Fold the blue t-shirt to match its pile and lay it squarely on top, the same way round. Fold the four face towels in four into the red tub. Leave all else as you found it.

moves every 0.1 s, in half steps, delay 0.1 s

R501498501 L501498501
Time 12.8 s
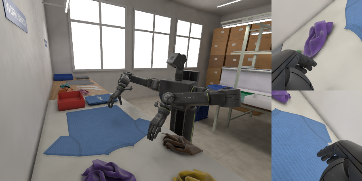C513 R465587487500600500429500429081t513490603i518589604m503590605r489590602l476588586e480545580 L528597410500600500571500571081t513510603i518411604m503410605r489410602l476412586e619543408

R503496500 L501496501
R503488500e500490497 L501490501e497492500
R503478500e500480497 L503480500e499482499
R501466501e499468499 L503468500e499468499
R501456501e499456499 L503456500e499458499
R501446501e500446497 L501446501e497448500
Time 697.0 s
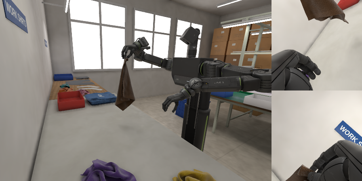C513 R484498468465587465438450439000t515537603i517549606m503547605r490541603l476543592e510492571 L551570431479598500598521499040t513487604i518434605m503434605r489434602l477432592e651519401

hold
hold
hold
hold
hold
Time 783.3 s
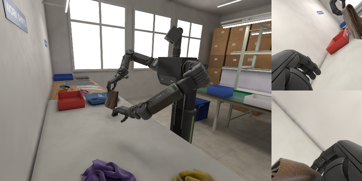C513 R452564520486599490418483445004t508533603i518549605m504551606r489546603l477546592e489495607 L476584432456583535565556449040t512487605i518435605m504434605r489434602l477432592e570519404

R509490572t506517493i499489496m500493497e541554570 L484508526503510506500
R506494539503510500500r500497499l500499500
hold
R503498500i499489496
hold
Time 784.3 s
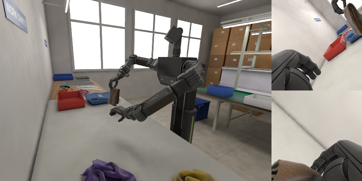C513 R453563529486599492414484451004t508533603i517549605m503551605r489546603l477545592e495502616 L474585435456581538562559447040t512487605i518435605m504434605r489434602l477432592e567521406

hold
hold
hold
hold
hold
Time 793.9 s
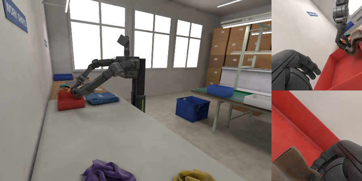C513 R322606623499600499413498450004t508533603i518548605m503550606r489544603l477544592e371520689 L370585543456581538562558448040t512487605i518435605m504434605r489434602l477432592e462521513

R476528485501500499500
R477528486
R477526486
R474522486
R476520485
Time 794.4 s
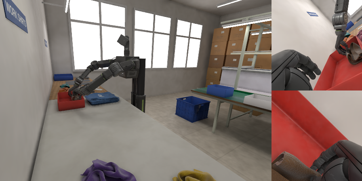C513 R316612620500600500413500450004t508533603i518548605m503550606r489544603l477544592e371525682 L370585542456581538562559448040t512487605i518435605m504434605r489434602l477432592e462521513

R473518485
R471514484
R471514484e503528456
R471512484500500500500e505530455
R471510484
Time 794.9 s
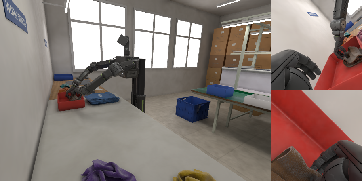C513 R310616616500600500413500450004t508533603i518548605m503550606r489544603l477544592e371529674 L370585542456581538562559448040t512487605i518435605m504434605r489434602l477432592e462521513

R471506484
R471502481
R471500481
R473498482
R483500489
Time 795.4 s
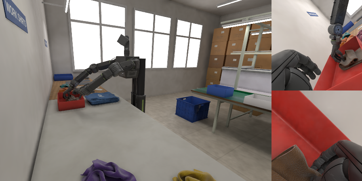C513 R303617612501600500413500450004t508533603i518548605m503550606r489544603l477544592e373535665 L370585542456581538562559448040t512487605i518435605m504434605r489434602l477432592e462521513

hold
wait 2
R503496503
hold
hold
R510484504
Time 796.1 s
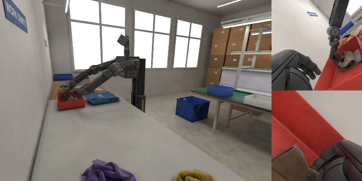C513 R301617611500600500413500450004t508533603i518548605m503550606r489544603l477544592e374536663 L370585542456581538562559448040t512487605i518435605m504434605r489434602l477432592e462521513

R516470507
R521460512
R523458514
R526460514e488454533
R524462512
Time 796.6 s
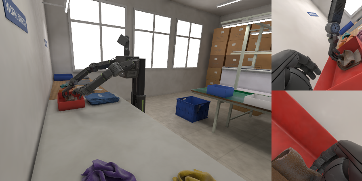C513 R305610613500600500413500450004t508533603i518548605m503550606r489544603l477544592e371528670 L370585542456581538562559448040t512487605i518435605m504434605r489434602l477432592e462521513

R524464512
R523466511
R524466512
R524464512
R527464515
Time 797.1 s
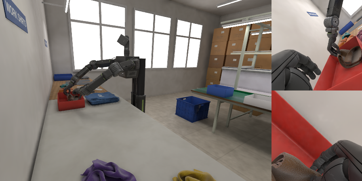C513 R309603616500600500413500450004t508533603i518548605m503550606r489544603l477544592e370521677 L370585542456581538562559448040t512487605i518435605m504434605r489434602l477432592e462521513

R529462516
R533462518
R533462518
R526472514
hold
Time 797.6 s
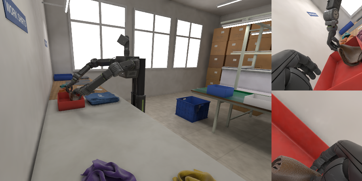C513 R314597618500600500413499450004t508533603i518548605m503550606r489544603l477544592e370516686 L370585543456581538562559448040t512487605i518435605m504434605r489434602l477432592e462521513

hold
hold
hold
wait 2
R503498500
R496504496e495502479
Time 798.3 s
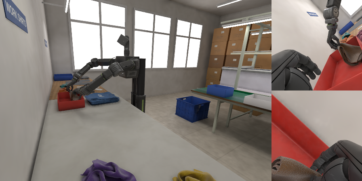C513 R314596619500600500413500450004t508533603i518548605m503550606r489544603l477544592e371515686 L370585543456581538562559448040t512487605i518435605m504434605r489434602l477432592e462521513

R489512492e495506470
R483518489
R481522488
R481524488
R481526488
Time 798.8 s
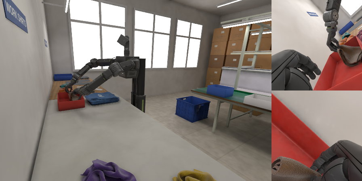C513 R310601616500600500413500450004t508533603i518548605m503550606r489544603l477544592e370517681 L370585542456581538562559448040t512487605i518435605m504434605r489434602l477432592e462521513

R483526489
R483528489
R483530489
R483532489
R483530489
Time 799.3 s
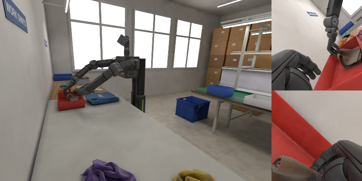C513 R306606614500600500413500450004t508533603i518548605m503550606r489544603l477544592e370523674 L370585542456581538562559448040t512487605i518435605m504434605r489434602l477432592e462521513

R486530492
R486528492
R487528493
R489528492
R490526493
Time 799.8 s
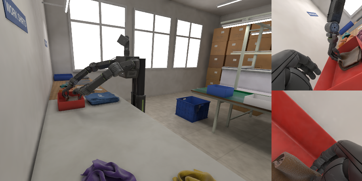C513 R303613612500600500413500450004t508533603i518548605m503550606r489544603l477544592e371530667 L370585542456581538562559448040t512487605i518435605m504434605r489434602l477432592e462521513

R491524495
R494524494
R499516499
hold
hold
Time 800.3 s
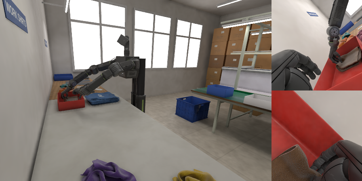C513 R301617611500600500413500450004t508533603i518548605m503550606r489544603l477544592e374536662 L370585542456581538562559448040t512487605i518435605m504434605r489434602l477432592e462521513

hold
R501498501499502504500i499489496
R499496499496502507500t506513495i499492497m501495498r501501500l500502500
R497496497495500511500t505499499i500502499m500502499r501508500l500508500
R497494497492500514500t504496501i500502500m500500499r501507500
R494494497490500519500t504489501i500508500m500506499r500509499l500509500
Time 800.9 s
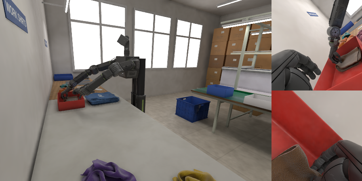C513 R300617611496600498413496451007t509531603i517550605m503552605r489548603l477548592e373536663 L370585542456581538562559448040t512487605i518435605m504434605r489434602l477432592e462521513

R493492496489500520500t504487501i500510500m500508500r500510499l500510500
R494492494489500520500t503487501m500508500r500508500l500507500
R496488493486500520500t501492500i500504500m500504500l500506500
R498478496488500519500t499499500i500499500
R500466500488500519500t499505500i500497500m500497500r500498500l500500499
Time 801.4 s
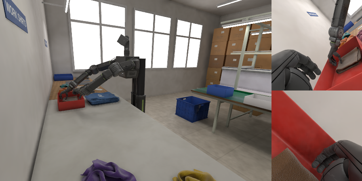C513 R297615609482598489415479452031t513517604i518560605m503560605r490559602l477560592e374537667 L370585542456581538562559448040t512487605i518435605m504434605r489434602l477432592e462521513

R507454504490500516500t499506500i500499500m500499500r500496500l500496500
R514446508492500514500t500511498i500497499m500498500r500496500
R523444514493500513500t500504500i500497500m500497500r500498500l500498500
R530444518495498511500t500504499m500499500r500501500l500501500
R536442520495498509500t500497501i500500501m500499501r500501500
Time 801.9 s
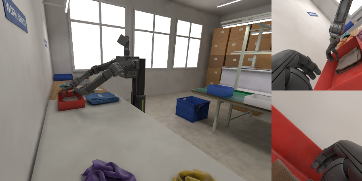C513 R299606610473595485417469454018t513526604i517556605m503556605r490555602l477557592e374538681 L370585542456581538562559448040t512487605i518435605m504434605r489434602l477432592e462521513

R537438522496500507500t500499500i500501500m500501500
R540436522497500506500t500498500
R542436523t500497501i500502500r500502500l500502500
R546438524497500503500t500496500m500501500
R549442527t500496500i500503500m500502500r500503500l500503500e510468556
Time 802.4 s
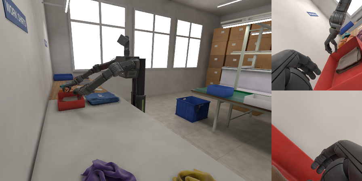C513 R307593615468593482419464454023t513522605i518557605m503557605r490557602l476559592e375533695 L370585542456581538562559448040t512487605i518435605m504434605r489434602l477432592e462521513

R553446529t500496500i500503500m500504500r500504500l500504500e513466556
R557446530t500498500i500502500m500502500r500502500l500502500
R561450531500498500500t500495500i500504500m500504500r500504500l500504500
R566450530t500497500i500502500m500502500r500502500l500502500
R570452531t500494500i500505500m500505500r500505500l500505500
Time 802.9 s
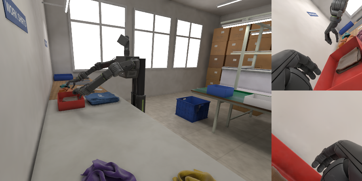C513 R317583620467593481419462455031t512518604i518561605m503561605r490561602l476563592e379527707 L370585542456581538562559448040t512487605i518435605m504434605r489434602l477432592e462521513

R574454532t500498500i500502500m500502500r500502500l500502500
R579458534t500495500i500506500m500506500r500506500l500506500
R578462531t500496500
R558474523
hold
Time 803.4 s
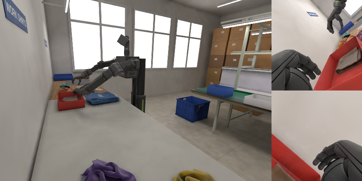C513 R332574626467593481420462454043t512512604i518567605m503568605r490568602l476570592e385523717 L370585543456581538562559448040t512487605i518435605m504434605r489434602l477432592e462521513

R513496504
hold
hold
hold
B500502500
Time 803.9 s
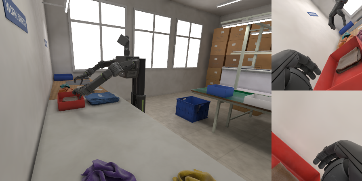C513 R334573627468593481419463454045t512511604i518568605m503568605r490569602l476570592e385523718 L370585543456581538562558448040t512487605i518435605m504434605r489434602l477432592e462521513

B499507500
B499514500
B498522500
B497530499
B496537499
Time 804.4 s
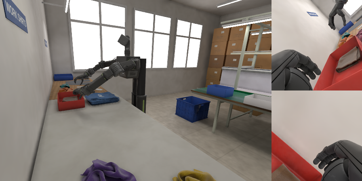C513 R338573622468593481419463454045t512511604i518568605m503568605r490569602l476570592e390523711 L373585537456581538562558447040t512487605i518435605m504434605r489434602l477432592e467521506

B496544499
B495550500
B494555499
B494560499
B494565499
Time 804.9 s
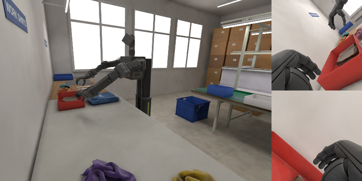C513 R353573602468593481419463454045t512511604i518568605m503568605r490569602l476570592e406523690 L388585517456581538562558447040t512487605i518435605m504434605r489434602l477432592e482521485

B493568499
B493571499
B493573499
B493574499
B492574499
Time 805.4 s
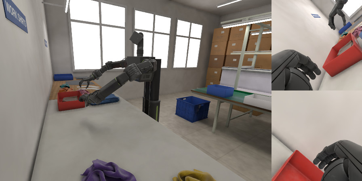C513 R374573572468593482419463455045t512511604i518568605m503568605r490569602l476570592e427523660 L409585487456581539561558447040t512487605i518435605m504434605r489434602l477432592e503521454

B492574499
B493573499
B493570499
B493567499
B494563499
